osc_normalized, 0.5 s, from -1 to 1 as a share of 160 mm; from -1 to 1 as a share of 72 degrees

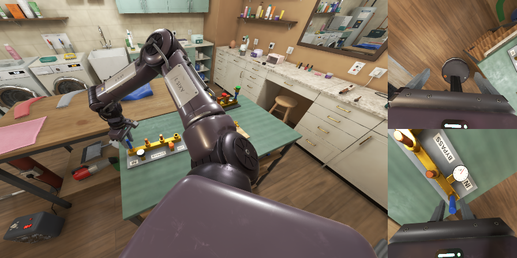R 542 -372 103, 0 0 -100, -20 98 0, 36. L 470 100 334, 0 0 -100, 0 -100 0, 110. Base. Head -70 44. Camera 84 -79 614, 24 -68 -69, -94 -34 0

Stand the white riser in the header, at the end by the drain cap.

[-0.001, 0.001, 0.208, 0.000, 0.000, 0.000, 0.35, 0.000, 0.000, 0.000, 0.000, 0.000, 0.000, -1.00, 0.000, 0.000, 0.000, 0.000, 0.000]
